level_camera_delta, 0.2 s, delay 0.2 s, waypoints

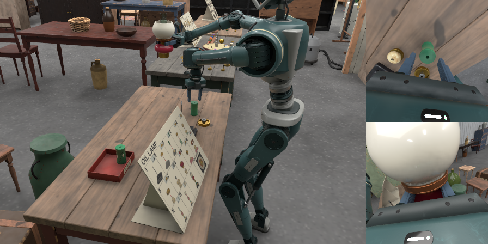R -107 404 1674, -68 1 -73, -73 -1 68, 53. L 77 704 1582, -1 100 0, 93 1 38, 57. Base. Camera 805, 1 48 88, 100 -1 0

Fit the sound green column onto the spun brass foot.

R500498500500500500497 L502518501500500500500 B500500500
